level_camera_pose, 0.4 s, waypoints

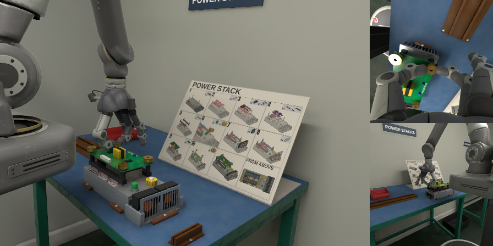R -193 290 858, 0 100 0, 48 0 88, 17, tips 0 -21 157, 30 96 176, 0 19 159, -30 95 176. Base. Camera 391, 1 24 97, 100 -6 0
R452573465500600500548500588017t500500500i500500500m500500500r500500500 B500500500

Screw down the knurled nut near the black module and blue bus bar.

R452572465500600500572500569002t500518490m500469479
